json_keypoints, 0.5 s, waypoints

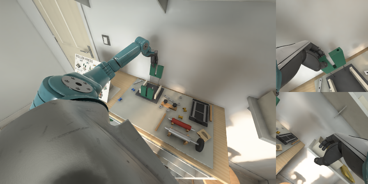R 449 -291 1183, 43 20 -88, 80 38 47, 40, tips 15 19 124, 24 74 126, 6 74 125. L 581 484 1117, 13 -20 -97, -92 -39 -4, 12, tips 14 -33 124, 24 -60 125, 6 -60 126. Base. Head 51 47. Camera 80 63 1502, 43 53 -73, 78 -62 0
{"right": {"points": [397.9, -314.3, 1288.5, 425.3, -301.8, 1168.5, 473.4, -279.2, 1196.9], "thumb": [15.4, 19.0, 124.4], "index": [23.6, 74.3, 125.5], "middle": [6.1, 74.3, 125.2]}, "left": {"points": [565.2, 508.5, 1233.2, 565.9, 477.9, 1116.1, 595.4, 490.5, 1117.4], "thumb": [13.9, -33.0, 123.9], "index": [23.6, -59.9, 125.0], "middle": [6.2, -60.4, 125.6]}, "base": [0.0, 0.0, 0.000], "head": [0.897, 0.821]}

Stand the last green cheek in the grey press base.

{"right": {"points": [397.8, -314.6, 1288.2, 425.2, -302.1, 1168.2, 473.2, -279.5, 1196.6], "thumb": [15.2, 18.4, 124.5], "middle": [6.0, 73.8, 125.4]}, "left": {"points": [563.4, 508.3, 1233.1, 569.4, 479.8, 1116.3, 587.8, 487.7, 1117.0], "thumb": [17.1, -57.8, 114.1], "index": [21.5, -47.3, 120.2], "middle": [5.6, -49.1, 121.1]}}
